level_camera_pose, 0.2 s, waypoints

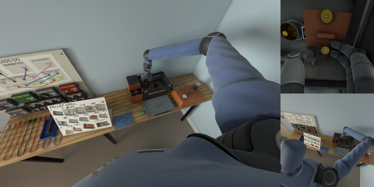R 61 784 752, -2 100 6, -95 0 -31, 27, tips 0 -29 178, 15 21 178, -15 21 178. Base. Head -14 52. Camera 852, 0 79 61, 100 0 0
R515696438498600506405500469027t500500500i500500500m500500500 B500500500 E500500

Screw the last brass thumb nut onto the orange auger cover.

R520696438498600506407500464021t500506499 B500500502
